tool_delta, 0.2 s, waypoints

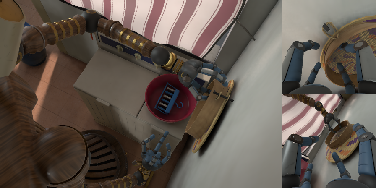R 108 1302 257, 44 -69 57, 86 14 -50, 68, tips 0 -60 179, 110 0 179, 0 27 179, -110 0 179. L 323 965 427, 87 16 -47, -47 0 -88, 90, tips 0 55 179, 55 0 179, 0 -55 179, -55 0 178. Camera 1532, 0 92 38, 100 0 0

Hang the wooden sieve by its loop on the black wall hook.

R500500500500501499501t500499500i500500500m500500500r499500500 L498500489500500500501t500500500i500500500m500500500r500500500
